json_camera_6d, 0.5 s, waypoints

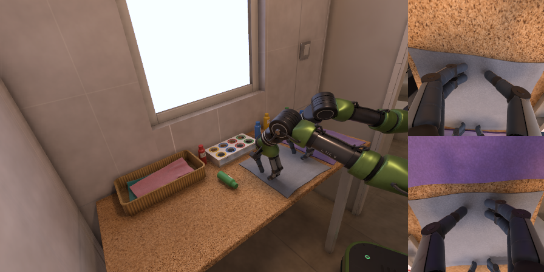R 404 72 830, 13 88 45, 52 33 -79, 30, tips 0 -24 146, 12 23 147, -12 23 147. L 240 138 749, 14 88 45, -52 -33 79, 29, tips 0 24 146, 12 -23 147, -12 -23 147. Base. Camera 517, -13 -88 -45
{"right": {"position": [0.404, 0.072, 0.830], "rotation": [0.843, -0.341, 0.416, 0.521, 0.326, -0.789], "gripper": 0.030, "thumb": [0.000, -0.024, 0.146], "index": [0.012, 0.023, 0.147], "middle": [-0.012, 0.023, 0.147]}, "left": {"position": [0.240, 0.138, 0.749], "rotation": [-0.843, 0.345, -0.413, -0.520, -0.325, 0.790], "gripper": 0.029, "thumb": [0.000, 0.024, 0.146], "index": [0.012, -0.023, 0.147], "middle": [-0.012, -0.023, 0.147]}, "base": [0.000, 0.000, 0.000]}

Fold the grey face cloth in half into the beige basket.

{"right": {"position": [0.404, 0.074, 0.832], "rotation": [0.843, -0.340, 0.416, 0.521, 0.327, -0.789], "gripper": 0.030, "thumb": [0.000, -0.024, 0.146], "index": [0.012, 0.023, 0.147], "middle": [-0.012, 0.022, 0.147]}, "left": {"position": [0.240, 0.143, 0.751], "rotation": [-0.843, 0.345, -0.413, -0.520, -0.326, 0.789], "gripper": 0.029, "thumb": [0.000, 0.023, 0.146], "index": [0.012, -0.022, 0.147], "middle": [-0.012, -0.022, 0.147]}, "base": [0.000, 0.000, 0.000]}
